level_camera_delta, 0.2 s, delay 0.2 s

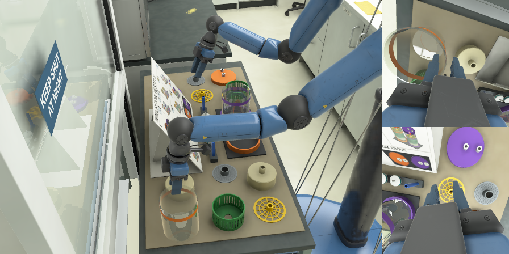R -20 877 1418, -38 91 -16, -42 -2 91, 32. L -93 885 773, -14 99 -3, -19 0 98, 28. Base. Camera 1026, -3 64 77, 100 5 0

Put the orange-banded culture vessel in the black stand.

R500500500 L501502500 B500500500
